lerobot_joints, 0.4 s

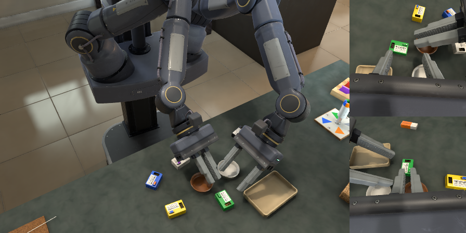R joints -61 81 -72 100 138 34 86, 640 -41 58, 81 16 -57, 19 -98 0, 10. L joints -6 63 -5 57 35 56 83, 657 6 54, 11 -71 -70, -99 -16 0, 60. Torso joints 445. Camera 987 -296 696, -64 28 -71, 41 91 -1
{"right_j1.pos": -60.9, "right_j2.pos": 81.2, "right_j3.pos": -71.9, "right_j4.pos": 100.4, "right_j5.pos": 138.1, "right_j6.pos": 34.1, "right_j7.pos": 85.8, "right_grip.pos": 9, "left_j1.pos": -6.2, "left_j2.pos": 62.6, "left_j3.pos": -4.5, "left_j4.pos": 57.1, "left_j5.pos": 35.0, "left_j6.pos": 56.2, "left_j7.pos": 83.1, "left_grip.pos": 54, "t1.pos": 444.7}

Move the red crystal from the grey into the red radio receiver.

{"right_j1.pos": -60.1, "right_j2.pos": 78.9, "right_j3.pos": -75.5, "right_j4.pos": 111.0, "right_j5.pos": 135.7, "right_j6.pos": 57.2, "right_j7.pos": 71.7, "right_grip.pos": 9, "left_j1.pos": -10.9, "left_j2.pos": 47.7, "left_j3.pos": -4.4, "left_j4.pos": 88.7, "left_j5.pos": 42.6, "left_j6.pos": 28.9, "left_j7.pos": 86.1, "left_grip.pos": 54, "t1.pos": 443.4}
